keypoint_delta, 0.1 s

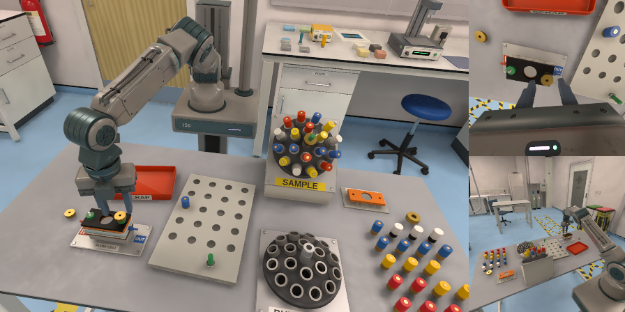R -250 528 432, 0 100 0, 99 0 17, 42. Camera 653, 3 63 77, 100 -5 0

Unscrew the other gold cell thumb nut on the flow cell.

R500504500500500500500500500
